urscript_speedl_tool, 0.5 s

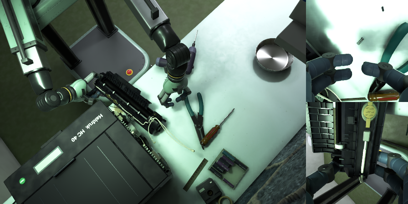R -311 909 394, 44 72 54, -38 69 -61, 47, tips 0 -33 145, 12 33 146, -12 31 146. L -4 902 301, -7 95 -30, 92 17 34, 12, tips 0 15 129, 12 -14 131, -12 -14 130. Camera 1765, -9 94 32, 100 9 0

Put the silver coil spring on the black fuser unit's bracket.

speedl(in_tool([0.000, 0.000, 0.000, 0.00, 0.00, 0.00]), a=5) # right
rq_move(189) # right
set_thumb([0.000, 0.000, 0.000]) # right
set_index([0.000, 0.000, 0.000]) # right
set_middle([0.000, 0.000, 0.000]) # right
speedl(in_tool([0.008, -0.003, 0.048, 0.00, 0.00, 0.00]), a=5) # left
rq_move(231) # left
set_thumb([0.000, 0.000, 0.000]) # left
set_index([0.000, 0.000, 0.000]) # left
set_middle([0.000, 0.000, 0.000]) # left
